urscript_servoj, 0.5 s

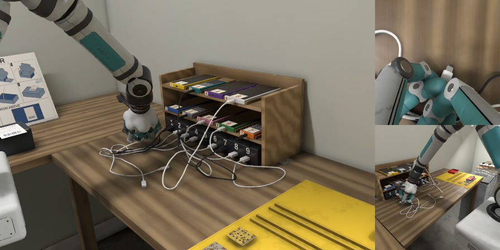R joints -16 26 113 46 35 20, 556 252 16, 12 46 -88, 77 -60 -21, 12, tips 0 -8 133, -21 7 90, 11 15 131, 15 1 115, 10 -9 116. Torso joints 549. Base. Camera 165 -793 459, 45 83 -34, 86 -50 -7
servoj([-0.2808, 0.4460, 1.9713, 0.8008, 0.6123, 0.3445])
rq_move(236)
set_thumb([0.000, -0.008, 0.133])
set_index([-0.021, 0.007, 0.090])
set_middle([0.011, 0.015, 0.131])
set_ring([0.015, 0.001, 0.115])
set_little([0.010, -0.009, 0.116])
set_torso([0.549])
set_base([0.000, 0.000, 0.0000])

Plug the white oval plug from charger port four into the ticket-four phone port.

servoj([-0.2819, 0.3550, 2.0371, 0.7905, 0.5373, 0.5285])
rq_move(254)
set_thumb([0.000, -0.002, 0.128])
set_index([-0.020, 0.006, 0.093])
set_middle([0.009, 0.012, 0.129])
set_ring([0.014, -0.006, 0.110])
set_little([0.012, -0.005, 0.111])
